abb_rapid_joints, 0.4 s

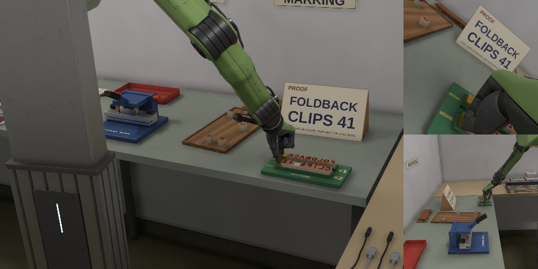R joints -41 47 72 0 58, 189 -529 50, 1 -6 -100, 96 -29 2, 0, tips 15 38 124, 17 49 123, 7 44 64, -10 42 56. Torso joints 923. Base. Camera -1328 -757 813, 87 27 -41, 26 -96 -6
MoveAbsJ [-41.4,47.2,72.2,0.2,57.8], vmax, fine, tool0;
g_MoveTo 0.0;
Set_thumb [15.2,37.8,124.0];
Set_index [17.3,49.2,122.6];
Set_middle [6.5,43.8,64.1];
Set_ring [-9.9,42.0,56.4];
Set_torso [922.5];
Set_base [0.0,0.0,0.0];

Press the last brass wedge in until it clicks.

MoveAbsJ [-45.1,50.7,76.7,-1.8,61.9], vmax, fine, tool0;
Set_thumb [15.2,34.8,123.6];
Set_index [15.9,59.2,124.4];
Set_middle [6.5,43.1,68.0];
Set_ring [-9.9,41.1,62.1];
